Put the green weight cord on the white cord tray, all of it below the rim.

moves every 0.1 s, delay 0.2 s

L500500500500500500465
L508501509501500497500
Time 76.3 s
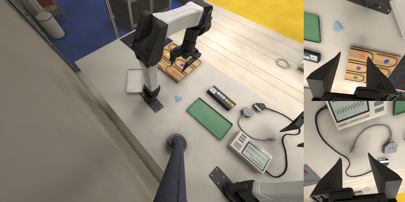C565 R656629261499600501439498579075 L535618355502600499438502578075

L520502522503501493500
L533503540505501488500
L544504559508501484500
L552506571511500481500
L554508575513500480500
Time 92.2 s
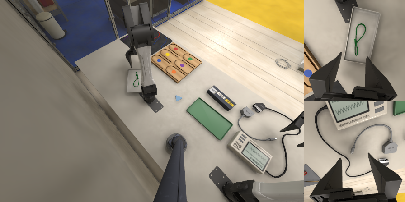C565 R656629261499600501439498579075 L471636375497595470400499505075

L503482500
hold
hold
hold
hold
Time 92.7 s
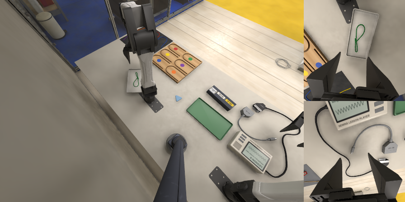C565 R656629261499600501439498579075 L471628374498598482400499505075

hold
hold
hold
hold
hold
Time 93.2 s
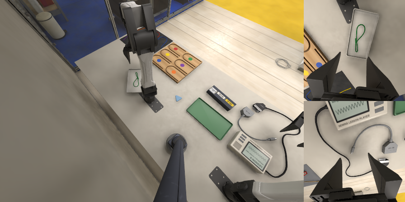C565 R656629261499600501439498579075 L471628374498598482400499505075

hold
hold
hold
hold
hold
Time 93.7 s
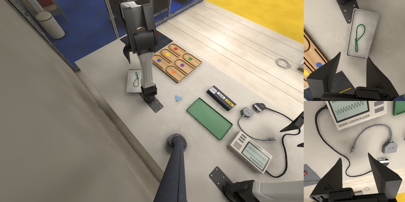C565 R656629261499600501439498579075 L471628374498598482400499505075

done
